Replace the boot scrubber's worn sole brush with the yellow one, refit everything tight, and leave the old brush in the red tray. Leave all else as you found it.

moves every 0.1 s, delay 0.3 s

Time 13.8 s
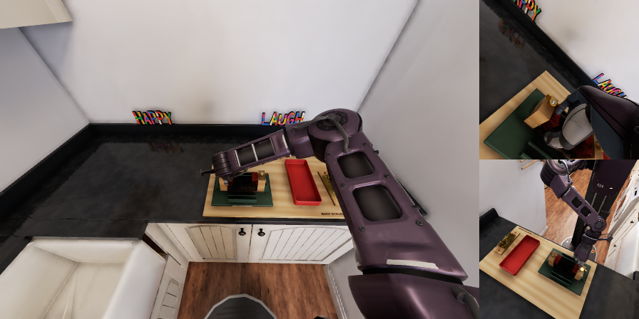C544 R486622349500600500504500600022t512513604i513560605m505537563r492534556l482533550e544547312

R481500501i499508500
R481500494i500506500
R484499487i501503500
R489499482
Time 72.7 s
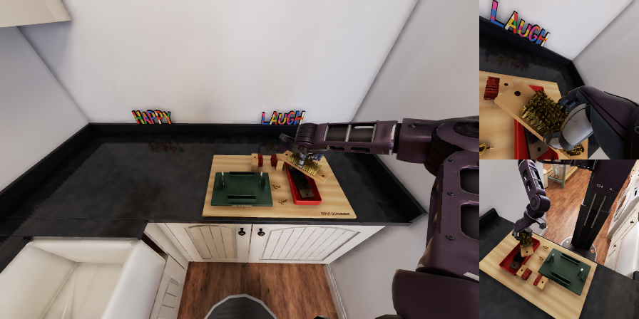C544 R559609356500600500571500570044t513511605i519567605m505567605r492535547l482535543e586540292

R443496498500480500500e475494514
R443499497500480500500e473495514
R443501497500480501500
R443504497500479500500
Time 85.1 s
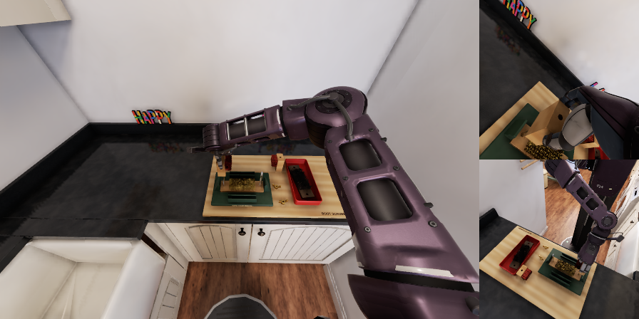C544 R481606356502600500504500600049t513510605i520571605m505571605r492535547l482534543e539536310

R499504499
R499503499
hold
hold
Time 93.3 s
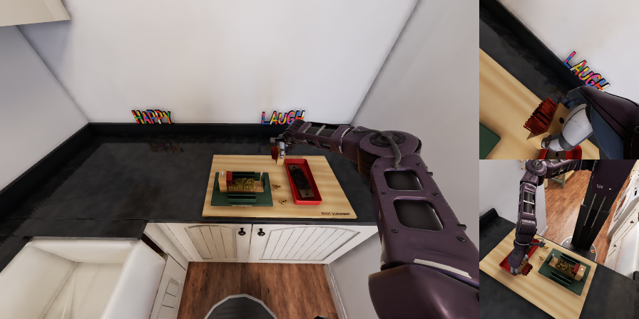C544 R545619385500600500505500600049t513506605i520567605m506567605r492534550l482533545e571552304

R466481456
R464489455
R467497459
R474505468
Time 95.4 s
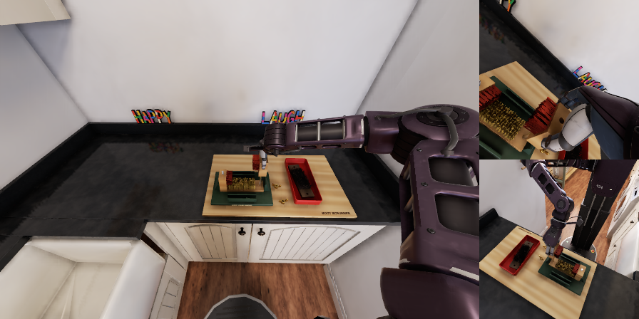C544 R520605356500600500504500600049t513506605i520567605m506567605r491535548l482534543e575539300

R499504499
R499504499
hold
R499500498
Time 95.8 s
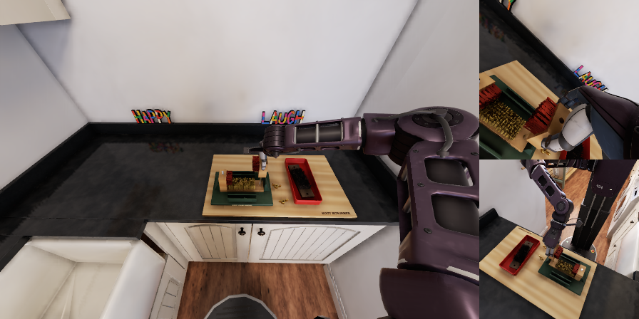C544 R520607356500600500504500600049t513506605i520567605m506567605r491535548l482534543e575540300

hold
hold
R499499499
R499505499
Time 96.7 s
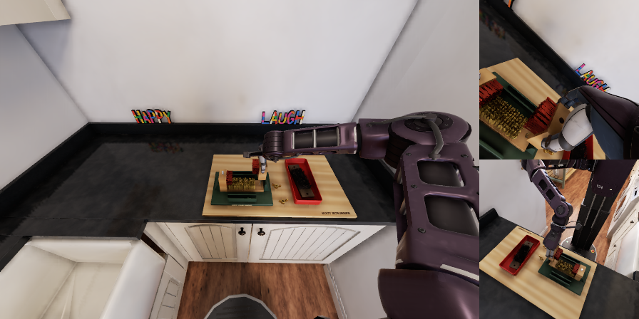C544 R520613356500600500504500600049t513506605i520567605m506567605r491535548l482534543e575543301

R499521498
R499510499
R498504499
hold
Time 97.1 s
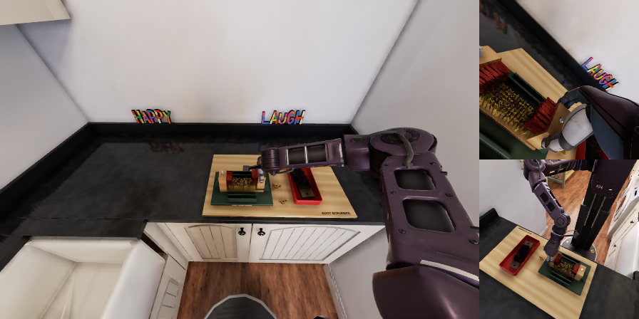C544 R520627356500600500504500600049t513506605i520567605m506567605r491535548l482534543e573551303

hold
hold
hold
R499499499t503531494i498484497m499484496r500501500l500501500
R499500499t501512499i499494499m500494499
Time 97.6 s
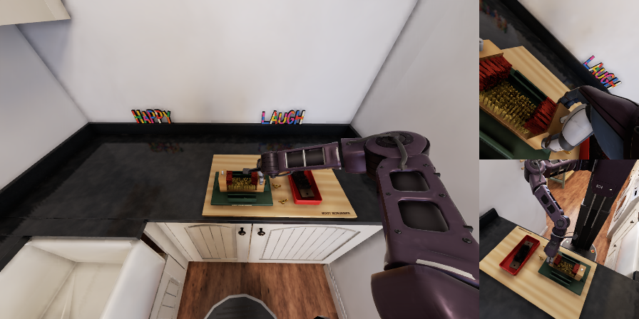C544 R520629356500600500504500600049t513506605i520567605m506567605r491535548l482534543e572554303

Rt500499500i500501500m500501500r500499500l500499500
R499499498t500497500i501503500m500503500r500499500l500499500
R499498499t500496500i501505500m500505500
R499494499t500492500i500512500m500512500r500500502l500500501
R499481499t500496500i499510500m500510500r500501504l501499504e501485499
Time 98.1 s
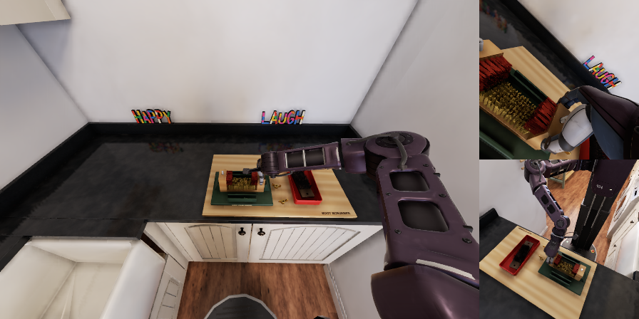C544 R520629356500600500504500600052t512504605i520569605m506569605r491534548l482534543e572554303

R501470497t500499500i499506500m500506500r500500505
R508471492500499500500i500501500r500500503
R518482484500497500500r500500502l500500501
R530495477500496500500i500499500r500500502l500500501
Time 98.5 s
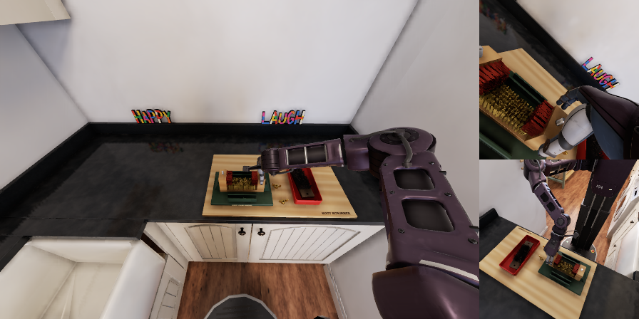C544 R520624356500600500504500600070t512497605i520580605m506580605r492534550l482533546e573551303

R536505472500495500500l500500501
R537515471500495500500r500500502l500500501
R533523473500495499500l500500501e533519471
R527532478500495499500l500500501
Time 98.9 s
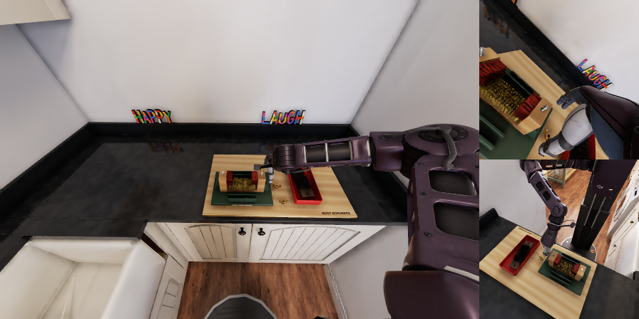C544 R529619349500600500500500600068t512499605i520580605m506580605r492534554l482533548e582546297

R520537484499495500500l501500501e517525481
R511535490499496500500e509526488
R505528495500497500500e503521494
R501518498e499512499
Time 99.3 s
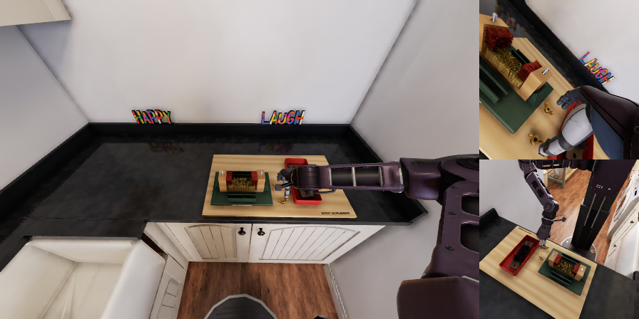C544 R541629339500600501493499600068t512499605i520579605m506580605r492534555l482533549e594553286

R499509499
R498504499
R499502500
hold
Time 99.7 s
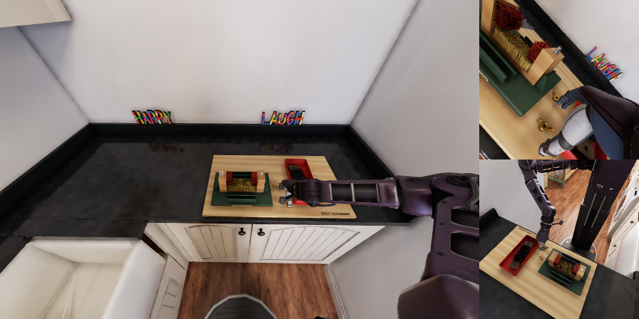C544 R544640337500600500489500599068t512499605i520579605m506580605r492534555l482533549e596562283

hold
hold
R499506499500499500500t500511500i500489500m500489500
R499513499500498500500
R499517499500498499500t500502500i500501500m499500500
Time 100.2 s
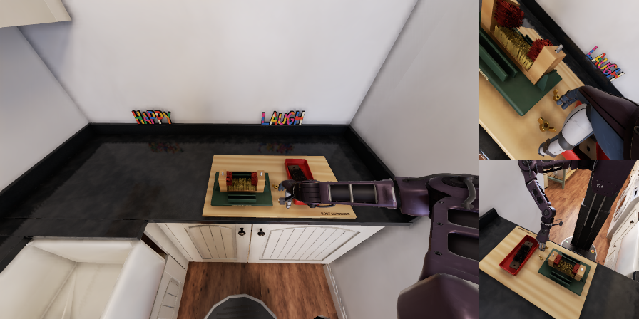C544 R544641338500600500489500599068t512499605i520579605m506580605r492534555l482533549e596562283

R499516499500498500500t500509499i500497499m500496499r500500499
R499512499t500502500i500497500m500497500r500499500
R499507499i500496500
Rt501508499i500495500m500495500
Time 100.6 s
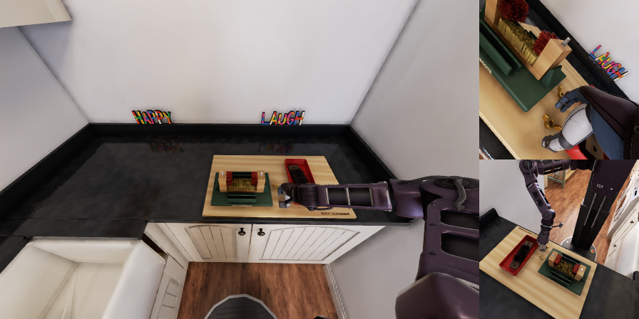C544 R544646337500600500487500599054t512506605i520573606m505574605r492534555l482533549e595565284

Rt500500499i500499500m500499500
R499500500t500499500
Ri500502500m500502500
hold
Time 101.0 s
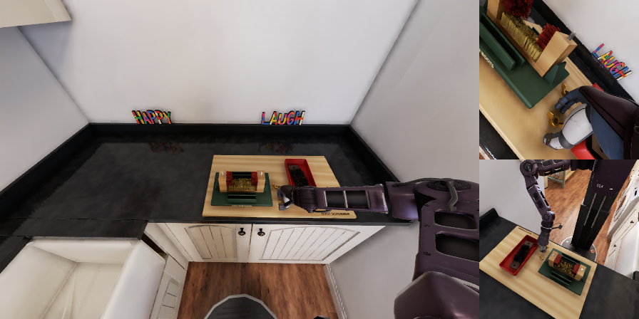C544 R544649337500600500486500599041t513514604i520567605m505567605r492533555l482533550e594567284

Rt500505500i500495500m500495500
Ri500495500m500495500
Rt500505500i500495500m500495500
Rt500505500i500495500m500495500
Ri500494500m500495500
Rt500504500i500494500m500495500
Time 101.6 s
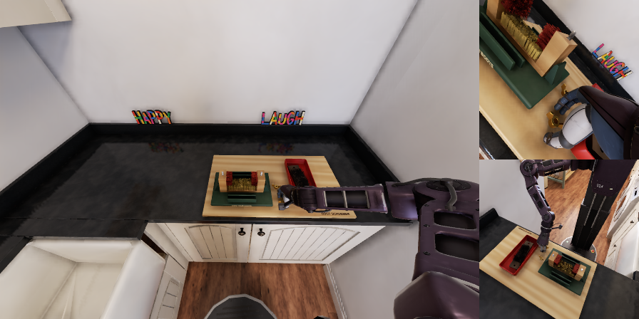C544 R544649338500600500486500599038t513514605i520565606m505565605r492533555l482533550e594567284

Rt500504500i500494500m500495500
Rt500505500i500494500m500495500
Rt500505500i500494500m500495500
Rt500505500i500494500m500495500
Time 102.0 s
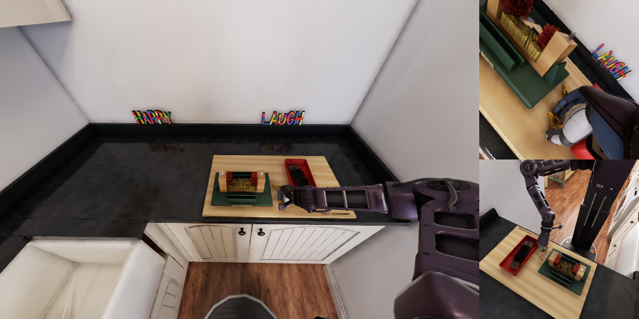C544 R544649338500600500486500599028t513518605i520558606m505559605r492533555l482533550e594567284

Rt500505500i500494500m500495500
Rt500506500i500494500m500495500
Rt500501500i500498500m500495500
R499500499t500503499i499498499m500499500
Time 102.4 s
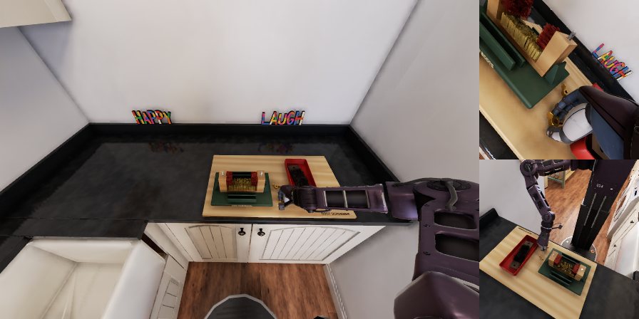C544 R544649338500600500486500599016t513523605i520551606m505553605r492533555l482533550e594567284

Rt501509497i499495498m500498498
Rt501515496i499493498m500496498r500500498l500500498
Rt502517495i498491497m499494497
Rm499493497r500500497
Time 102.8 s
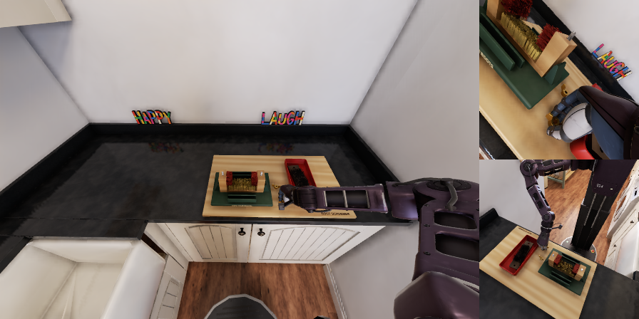C544 R544649338500600500486500599013t513523605i520548606m505549606r492533555l482533550e594567284

R499498499l501500498
R499494500r500500498
R499482500500504499500r500500498l501500498
R497464501500511499500
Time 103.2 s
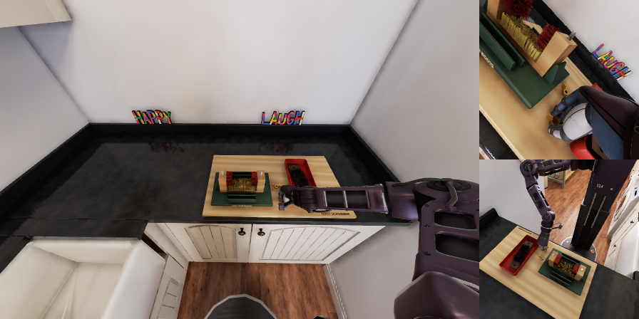C544 R544649337500600500486500599010t512526605i520548606m505550605r492533553l482533548e594567284

R493451503500517500500r500500498l500500498
R488446507500520500500e494477510
R481449512500521500500e483478520
R474454518500521500500r500501498l500501499e474478528
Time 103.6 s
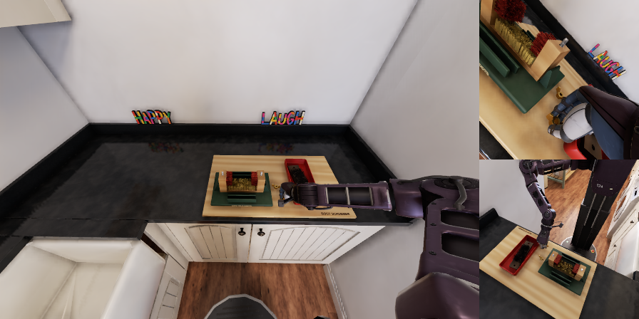C544 R544642338500600500493500600010t512526605i520548606m505549605r492533551l483533546e595564284

R467462523500521500500e460474534
R461471528500521500500e448467538
R461484527500519499500e441469535
R466498522500516499500e446481527
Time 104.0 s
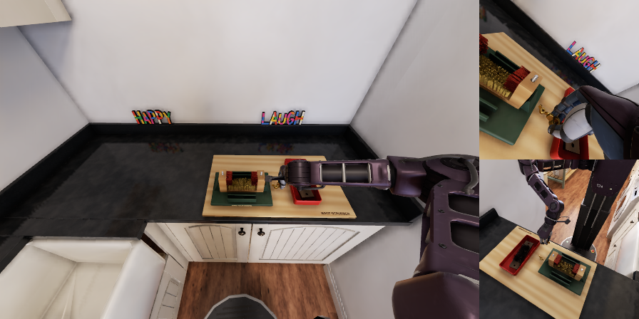C544 R537622343500600500521500598010t512526605i520548606m505549605r492533549l482533544e590555291

R478508514500511500500r499501499l500501499e459489517
R491509506500506500500e478495508
R498505501e490496503
R500502498e496497501
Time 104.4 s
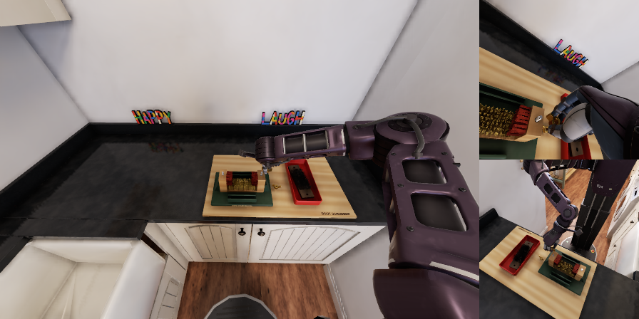C544 R523615353500600500546500589010t512526605i520548606m505549605r492534548l482534544e569544304

Rr500501500e498496500
hold
R498500499
hold
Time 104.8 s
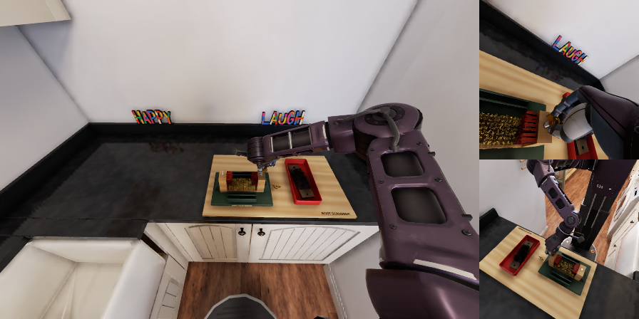C544 R521617355500600500551500586010t512526605i520548606m505549605r491535547l482535543e562542307

hold
hold
R499500499
R498502500
R498503501
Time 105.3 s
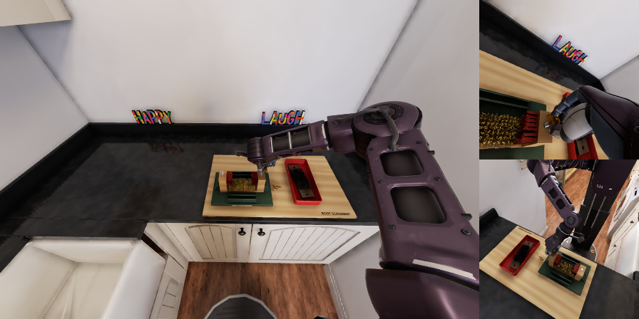C544 R521618355500600500551500586010t512526605i520548606m505549605r491535547l482535543e562541307

R498504500
R499505499
R499506499
R499505499
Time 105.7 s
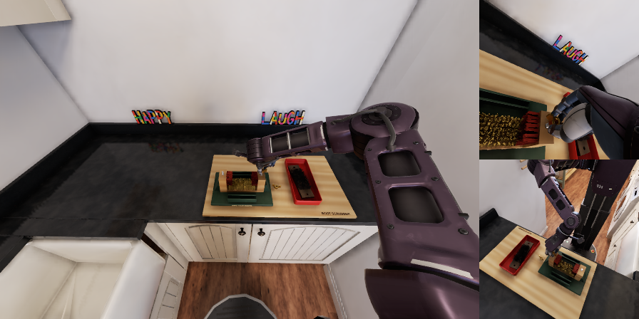C544 R521619356500600500551500586010t512526605i520548606m505549605r491535547l482535543e561542307

R499505499
R499504499
hold
hold
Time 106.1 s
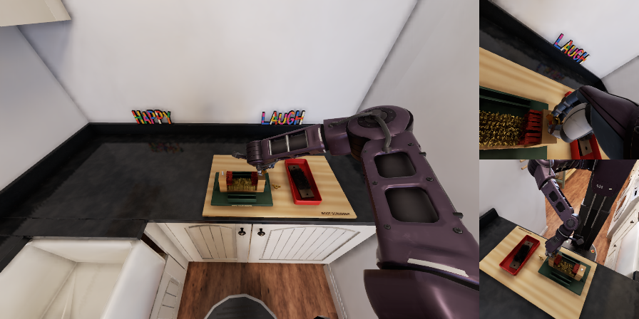C544 R521621356500600499551500586010t512526605i520548606m505549605r491535547l482535543e561543307

hold
Rt501507498i499496498m500496498
R498500498t499500500i500499500m500499500
Rt500498500i500502500m500502500
R499496498t500496500i500504500m500504500
R499484499t501490500i501514500m500510500r500500501l500500501
R501472499500499500500t501492500i499515499m500512500r500498503l500499504
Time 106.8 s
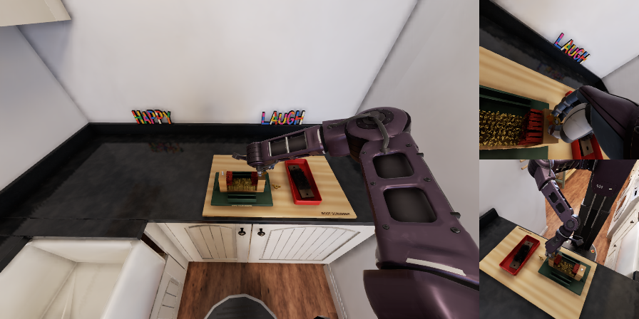C544 R521622356500600500551500586012t512525605i520548606m505550606r491535547l482535543e561544307

R513475500500497500500t500496500i500509500m500508500r500499505
R527488501500494500500m500502500r500499503l500499502
R539509503500492500500i500499500l501498503
R540528504500490500500r500500502l501499503e535522486
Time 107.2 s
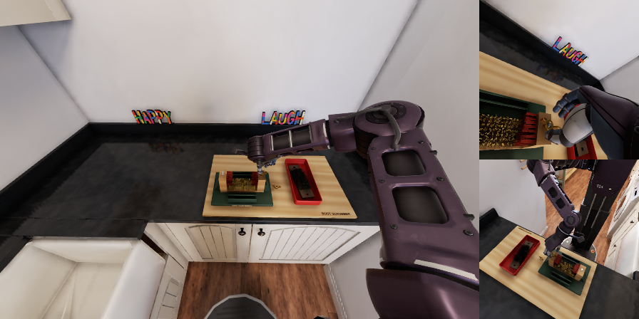C544 R521615355500600500550500587032t513517605i520562606m505561606r492534549l482534545e562541306

R532545503500490500500l501499502e529538489
R521551501501490500500l500500501e520542492
R511548500501491500500r500500502l500500501
R504537499501493500500
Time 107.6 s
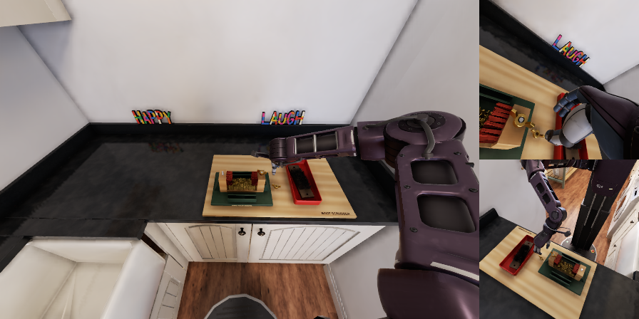C544 R536621357500600499539501592032t512517605i520562606m505562606r492534553l482532549e574543301

R500522499
R499511499r500500501
R499504499
R499502499
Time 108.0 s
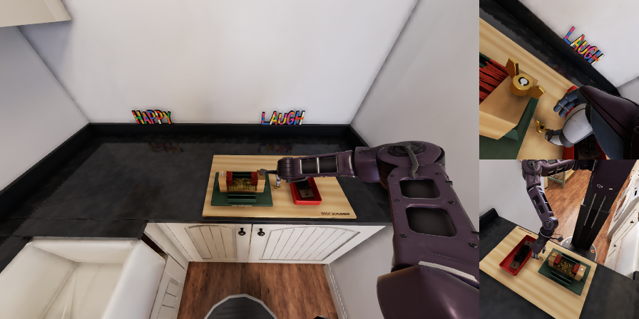C544 R541639357500600500529500596032t512517605i520562606m505561606r492534555l482532550e579557299

hold
hold
hold
R499506498500498500500t500501500i500499500m500499500
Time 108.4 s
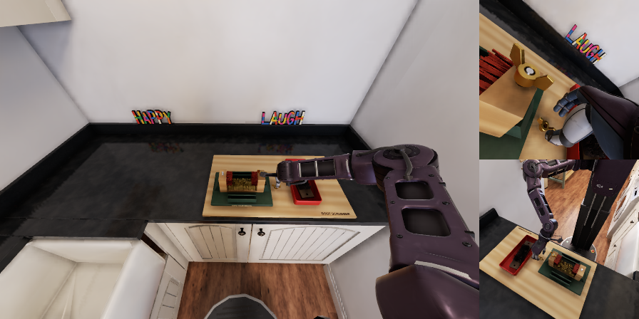C544 R541641357500600500529500596032t512517605i520562606m505561606r492534555l482532550e578559299

R498513498
R498517498500498499500
R498516499500498500500
R499512499500498500500
R499507499
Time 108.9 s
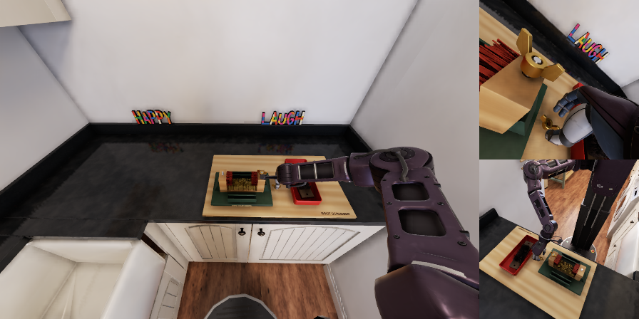C544 R540644357500600500527500596031t512517605i520561606m505561606r492534555l482532550e578560300

hold
hold
hold
Rt500506500i500494500m500494500
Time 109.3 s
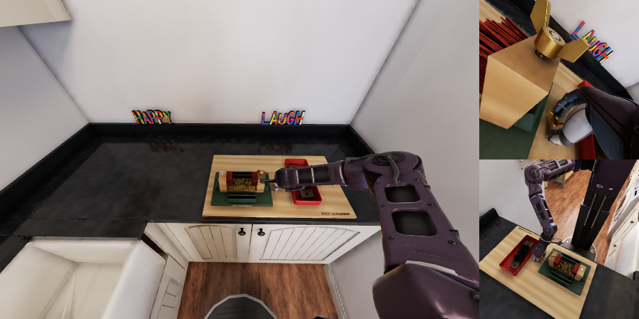C544 R540649357500600500525500597030t512517605i520561606m505560606r492534555l482532550e577564300

hold
Rt500506500i500494500m500494500
Rt500506500i500494500m500494500
Rt500506500i500494500m500494500
Rt500506500i500494500m500494500
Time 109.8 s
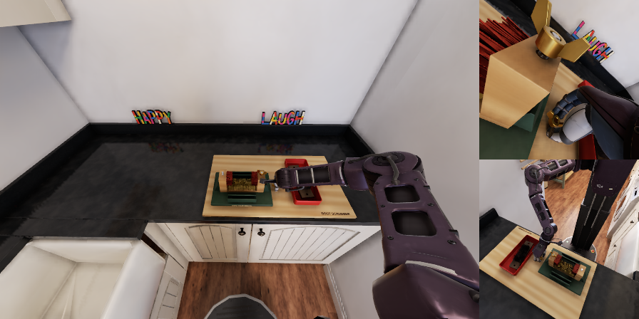C544 R540649357500600500525500597021t512522605i520556606m505555606r492534555l482532550e577564300

Rt500502499i500497499
Rt501508497i499497498m500497498
Rt501513496i499495498m500496497r500500498l500501498
Rt501515495i499494498m500496497l501500498
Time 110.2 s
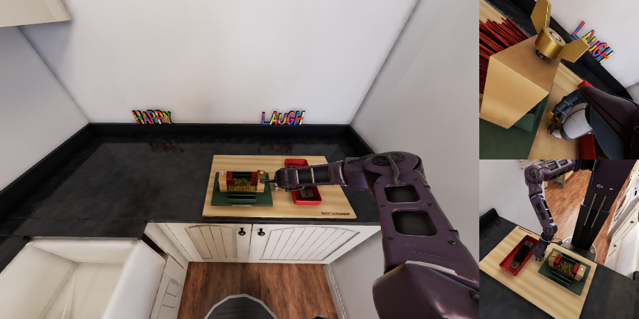C544 R540649357500600500525500597012t512525606i520550606m505550606r492534555l482532550e577564300

R499493499t501511497i499494498r500500497l501501498
R499481499l501501498
R498465499500501500500r500500498
R496451499500503500500r500500498l500500498
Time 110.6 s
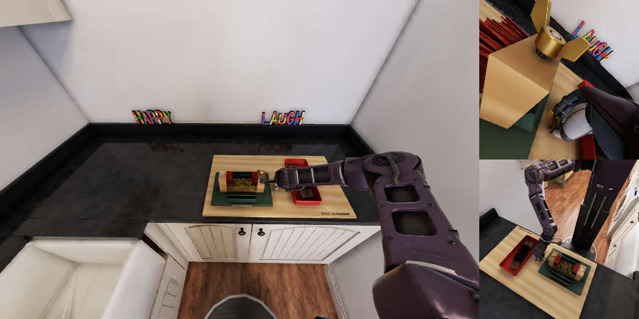C544 R540649357500600500525500597010t512527604i520551606m505550605r492534554l482533548e577564300

R493442499500504500500
R488441499500504499500t501512496i499493498m500495498r500500498l500500498e500464499
R482443499500504500500t502514496i499492498r500500498
R475445499500505500500m500494498r500500498l500501498
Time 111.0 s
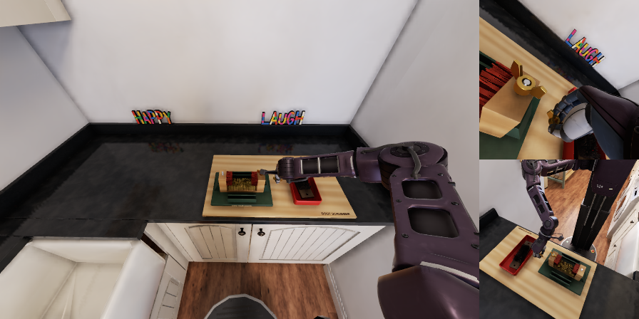C544 R540634357500600500527500596010t512527604i520551605m505550605r492534551l482534546e579557299

R468449498499505500500i498492497r500501498
R461454498499504500500e472467509
R455461498500504500500t501512496i498493497m499495497l500501499e461466511
R450468498500505499500t501510497i499494498m499496498r500501499e452466511
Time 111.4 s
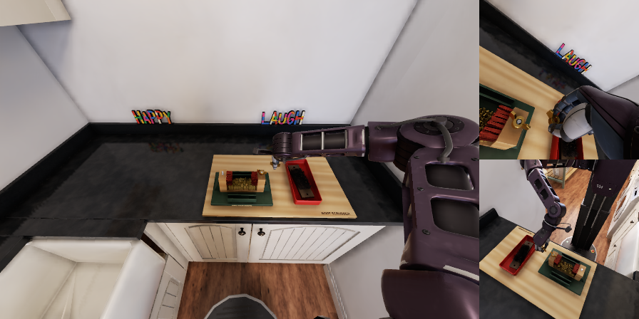C544 R532611357500600500534500594010t513527604i521551606m505550605r492534549l482534544e578543299

R445479497500505499500e445472510
R443489498500504500500t501511497i499493498e440479508
R442501498500504500500t501513496m500495498r499501500e439491507
R444512498500504500500t502514495i499492497e442506508
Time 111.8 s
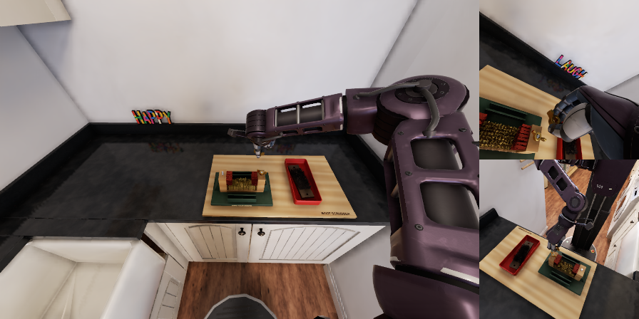C544 R514596357500600500539500592010t513527605i520551605m505549605r492535547l482535543e563530303

R449527497500505500500
R458538498501505501500
R471542498501504501500
R485538499501503500500
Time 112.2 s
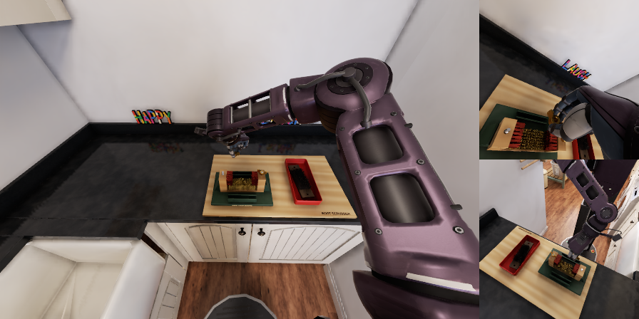C544 R492598357501600499545500589010t513527604i520551605m505549605r491536547l482535543e539526307

R494529499t501511497
R498516498t501509497i498493498m500496498
R499507498e502510502
R500503499500500500500e502505501
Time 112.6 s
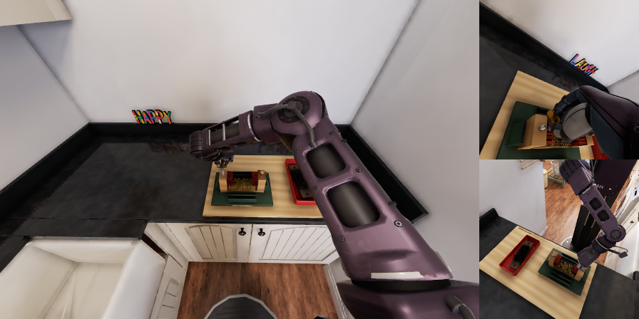C544 R481614357501600500550500587010t513528604i521551605m505549605r491536547l482535543e525538310

Ri499494498m500497499e502504501
hold
hold
hold
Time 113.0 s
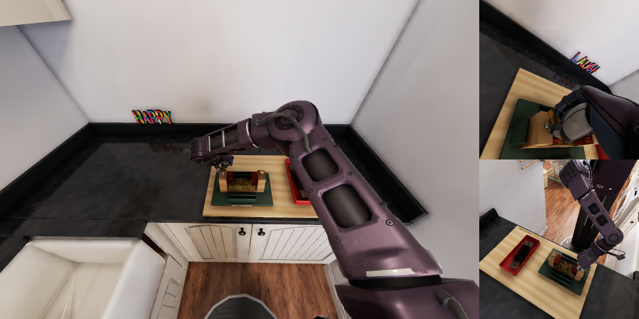C544 R481618357500600500550500587010t512527604i520550605m505549605r491536547l482535543e524542310

hold
hold
R500499499
hold
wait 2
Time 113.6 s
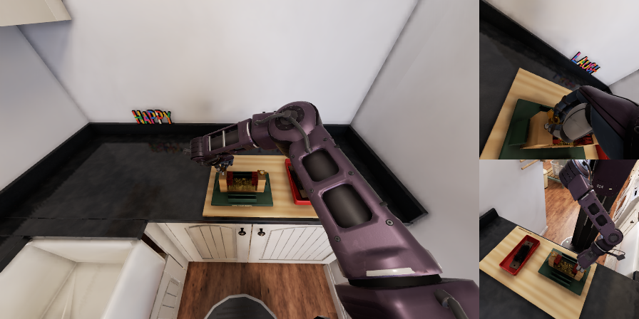C544 R481618357500600500550500587010t512527604i520550605m505549605r491536547l482535543e524543311

R500500498
R500502497
R500504497
R500505498
R500505498
R499505499
R499505499
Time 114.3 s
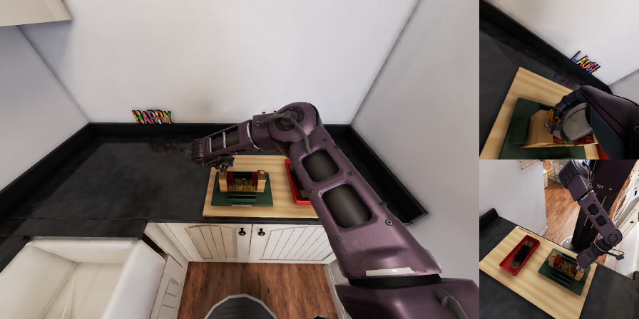C544 R481619356500600500550500587010t512527604i520550605m505549605r491536547l482535543e525543311

R499505499
R499504498
hold
hold
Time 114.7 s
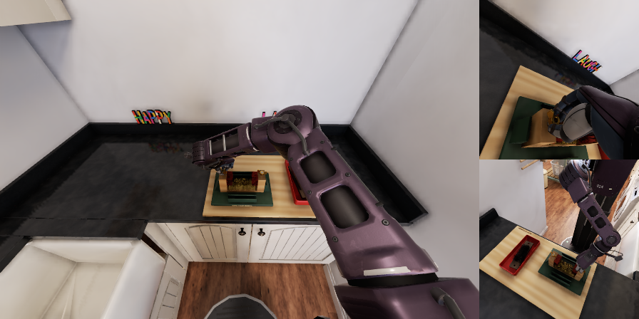C544 R482621356500600500550500587010t512527604i520550605m505549605r491536547l482535543e524545311

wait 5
Rt500505499i499496499m500498499
R499500498t500499500i500499500m500499500
Rt500498500i500502500m500502500
R499498498t500496500i500504500m500504500
R499492499t500490500i500511500m500512500r500500501l500500501
R499485499t500488500i500515499m500516499r500500503l501497503
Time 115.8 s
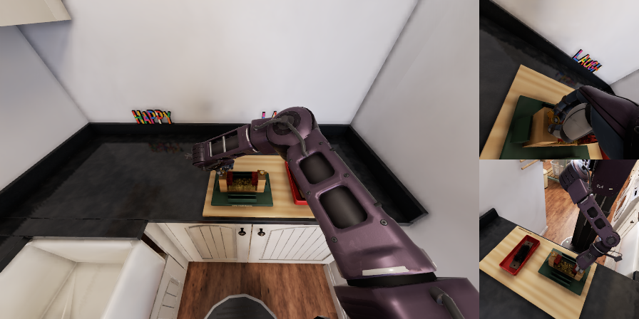C544 R481622356500600500550500587012t512526604i520551606m505550605r491536547l482535543e524545311

R499480499t500491500i500511500m500511500r500499504l500499503
R500478499i500504500r501497504l501498503
R500485499r500498504l500500504
R500493499r500499504
